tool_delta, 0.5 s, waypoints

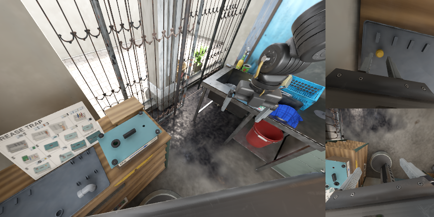R 300 335 278, 0 100 0, 89 0 -45, 110. L -805 706 -64, 0 100 0, 77 0 63, 39. Base. Camera 766, 0 74 67, 100 0 0

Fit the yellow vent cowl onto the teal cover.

R500500500 L499500525 B500500500
